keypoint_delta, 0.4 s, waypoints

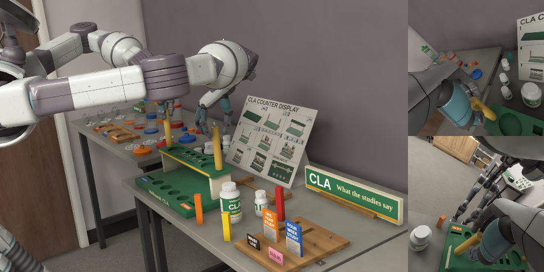R -8 477 1606, 0 100 2, -98 0 -21, 33, tips 22 31 153, 33 85 154, 9 85 155. L -202 478 1921, 2 100 -2, -21 -2 -98, 33, tips 21 -31 153, 34 -84 155, 9 -85 154. Base. Camera 744, -3 29 96, 99 10 0

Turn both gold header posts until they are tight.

R499498504492501519504500471t500500500i500501500m500500500 L502498497518501510474499500t500501500i500500500m500500500 B500500500
